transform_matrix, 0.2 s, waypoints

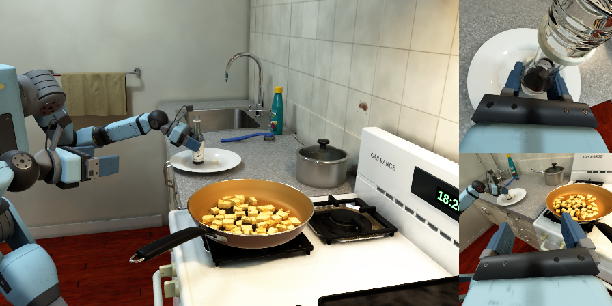R 487 131 236, 14 98 -14, 99 -14 0, 85. L 308 718 85, 79 36 -50, 42 -91 0, 44. Camera 1155 -395 527, -51 80 -32, 84 54 0
right matrix: 0.014 0.990 0.138 0.487 0.137 -0.138 0.981 0.131 0.990 0.005 -0.138 0.236; gripper: 0.085
left matrix: 0.457 0.418 0.785 0.308 0.206 -0.908 0.364 0.718 0.865 -0.004 -0.501 0.085; gripper: 0.044

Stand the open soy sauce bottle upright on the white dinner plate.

right matrix: 0.017 0.990 0.139 0.487 0.135 -0.140 0.981 0.131 0.991 0.002 -0.136 0.237
left matrix: 0.457 0.417 0.785 0.308 0.204 -0.909 0.364 0.717 0.866 -0.006 -0.501 0.080; gripper: 0.034
